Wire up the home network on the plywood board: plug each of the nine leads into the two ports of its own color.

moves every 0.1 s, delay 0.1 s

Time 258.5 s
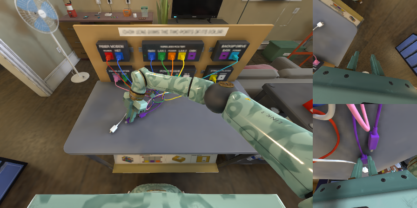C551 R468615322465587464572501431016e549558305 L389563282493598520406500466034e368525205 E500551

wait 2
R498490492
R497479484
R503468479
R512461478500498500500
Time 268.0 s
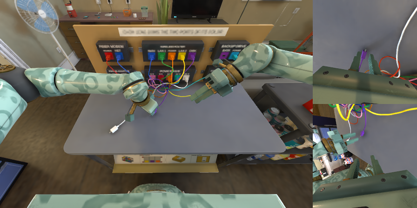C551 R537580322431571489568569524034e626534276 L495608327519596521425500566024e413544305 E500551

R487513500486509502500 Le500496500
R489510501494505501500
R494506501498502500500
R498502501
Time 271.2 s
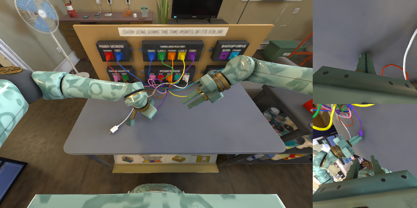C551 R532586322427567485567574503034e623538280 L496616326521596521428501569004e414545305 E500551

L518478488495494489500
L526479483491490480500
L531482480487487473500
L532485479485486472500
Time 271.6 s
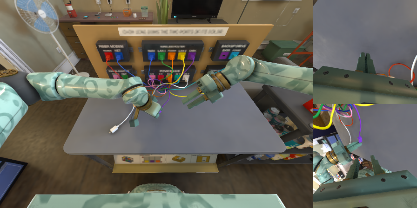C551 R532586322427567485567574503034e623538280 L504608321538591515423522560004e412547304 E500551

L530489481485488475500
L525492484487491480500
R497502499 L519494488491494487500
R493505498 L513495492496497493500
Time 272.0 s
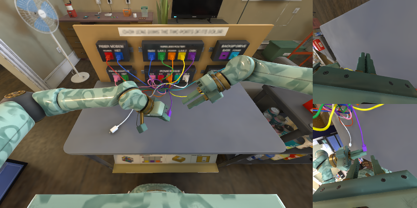C551 R532586322427567485567574503034e623538280 L516603313564576505428558538004e409560299 E500551

R490509497 L508496495
R488511497 L504498497499500499500
R489509498
R492507498500500501500
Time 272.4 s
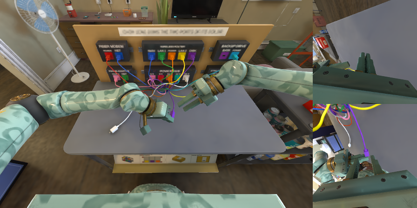C551 R527591321427567485567574503034e621540283 L519602311567574504430562535004e410563299 E500551

R495504498
R498501499
hold
R500500500
hold
L500499499
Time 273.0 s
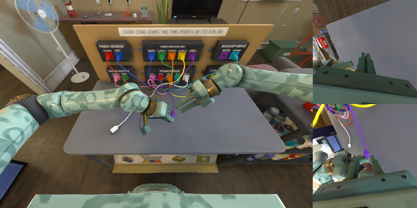C551 R525592321426566485567575503034e620541283 L519602311567574504430562535004e410563299 E500551

R499500499
R497505498
R493510496500501501500
R491513496
R490513496499501501500
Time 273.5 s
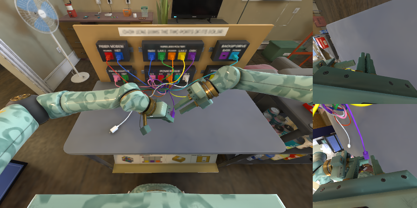C551 R524594320426566485566575502034e619542284 L519602311567574504430562535004e410563299 E500551

R490511497
R492508498500500501500
R495504498500500501500
hold
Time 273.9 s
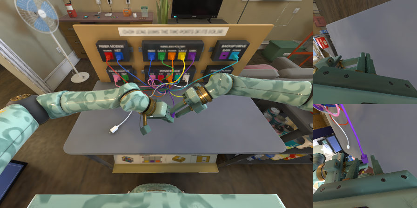C551 R520599319425565485565576501034e617545285 L519602311567574504430562535004e410563299 E500551

R499500499
hold
hold
hold
R500499500500500500466
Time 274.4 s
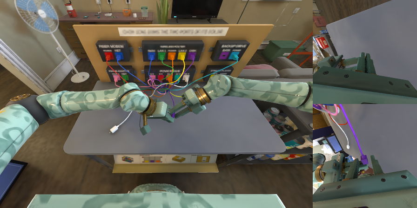C551 R519600319425564485565576501034e617546285 L519602311567574504430562535004e410563299 E500551

hold
hold
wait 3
L500500499500500500531
hold
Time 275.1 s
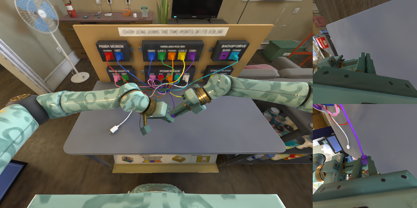C551 R519600319425564485565576501016e617546286 L519602311567574504430562536004e410563299 E500551

hold
hold
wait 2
L495495499
L487487497
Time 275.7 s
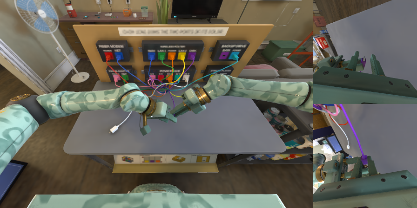C551 R519600319425564485565576501016e617546286 L519602311567574504430562535035e409563299 E500551

R501493499 L476480496
R504483500 L465475496500499501500
R510473501505498499500 L455473498499498504500
R519467503511493498500 L448474500497495508500
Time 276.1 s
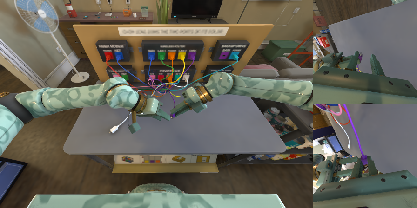C551 R520596319425564485565576501016e618544285 L509594310567574505429561535035e401558296 E500551

R525467505519487497500 L445476503496493510500
R526473506526482496500 L442478504496492511500
R525479506530478494500 L441481505497491512500
R526482507531476492500 L440483504497490513500
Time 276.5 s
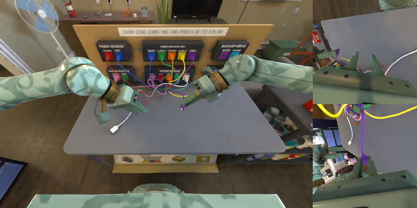C551 R530583321430571491565569532016e623536279 L486584312556583507419553525035e385545287 E500551

R526484508530475491500e508482488 L440485504497490513500
R526485509529475491500 L440486503497490512500
R526486509528475490500 L440487501498490512500
R527488509527474489500 L439488500499490512500
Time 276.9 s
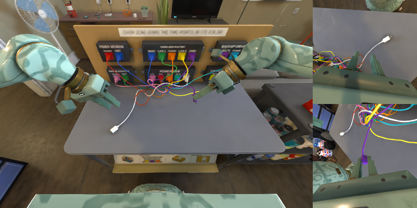C551 R543576326443582504548529583016e628529273 L457578314537592512407536509035e372535270 E500551

R527488510526473487500 L439488498499489512500
R527489511525472486500 L438488496499489512500
R527489512523471485500 L439489493500489512500
R527490513522471485500 L440490490501489512500
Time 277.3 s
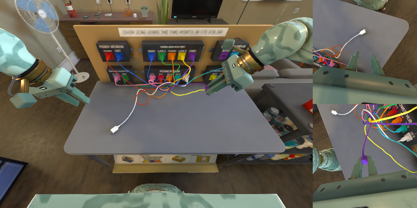C551 R553572330454588515516492598016e629527270 L433573314521597515403522496035e367533259 E500551

R527491514522471483500 L440491486501489512500
R526492515520471482500 L441491482501490512500
R521493513516476485500 L452493484501492509500
R514496509510484490500 L471496489500495505500
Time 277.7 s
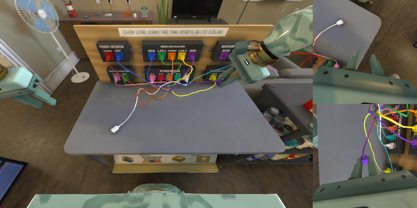C551 R565567337470591528464462585016e630524267 L405569308501598519402505480035e363534239 E500551

R510498506506489493500 L484497493500498503500
R508498505505491494500 L489498495500499502500
R507498504505492494500 L489498495500499502500
R507498504505492494500 L489499493500498501500
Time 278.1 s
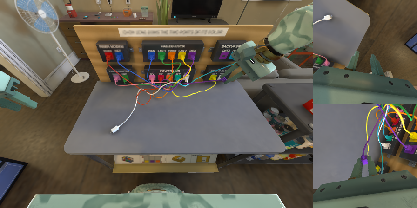C551 R569567339474591532447459574016e630523267 L398568305497598519403501477035e362534235 E500551

R507497505505492494500 L489499493
R510497508506488491500 L488497494500499501500
R516497514510479485500e498493499 L486497493e502488482
R521497520513473479500 L488498492500500501500e504475481
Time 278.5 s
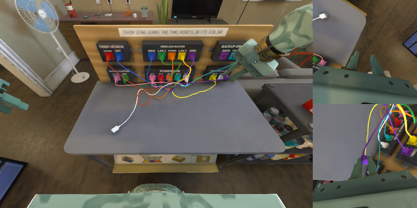C551 R573566342480591536433460562016e630523267 L393567303495598520403500475035e362534231 E500551

R521496522513472476500 Le503481489
R520497526512472476500
R520499534510473476500 L500499500
R518502537508479479500
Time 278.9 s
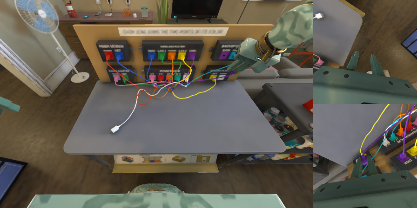C551 R582564354494587548403484517016e628519270 L390566301495598520403500475035e363527225 E500551

R513503537505488488500
R509503532502495495500
R505503524
R502501515
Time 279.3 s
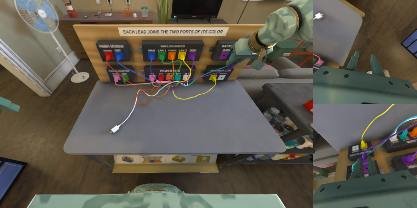C551 R587566367500585552400500500016e624518276 L390566300495598520403500475035e363527225 E500551

R500500507
hold
hold
R501500500
hold
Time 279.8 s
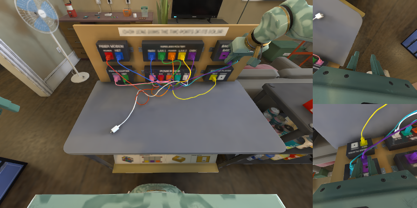C551 R587566372500585553400500501016e622519279 L390566300495598520403500475035e363527225 E500551

hold
hold
R501500507499500500500
R502500516498500499500
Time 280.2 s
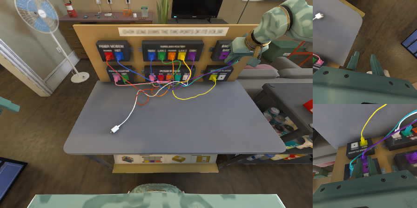C551 R588566373500585552400500501016e621519280 L390566300495598520403500475035e363527225 E500551

R502500518
R501499516
R501499515
R501500515501500500500
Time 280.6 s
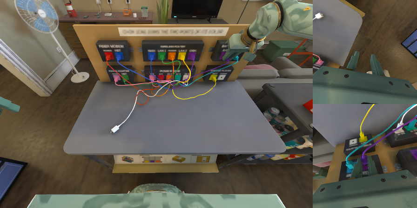C551 R588566380501586551400500501016e617518284 L390566300495598520403500475035e363527225 E500551

R501500517503500500500
R502501520504500500500
R502501517504499499500
R502501512503500499500
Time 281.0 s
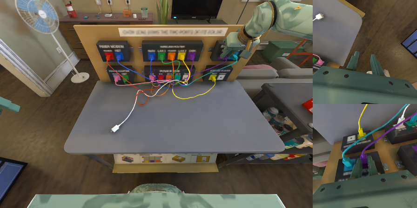C551 R588566385500586552400500500017e613520289 L390566301495598520403500475035e363527226 E500551

hold
R502501511
R502501510
R502501504501500499500
R502501499499500500500
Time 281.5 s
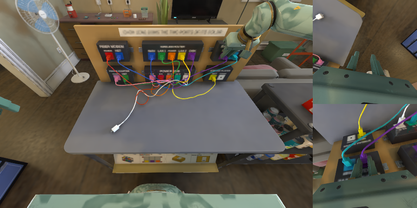C551 R588566385500586552400500500016e613520289 L390566301495598520403500475035e363527226 E500551

R501501498
hold
hold
hold
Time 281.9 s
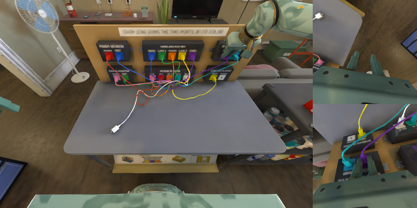C551 R588566384500586552400500500016e614519287 L390566300495598520403500475035e363527225 E500551

R501501499499500499518
hold
R501501498500500500500
hold
hold
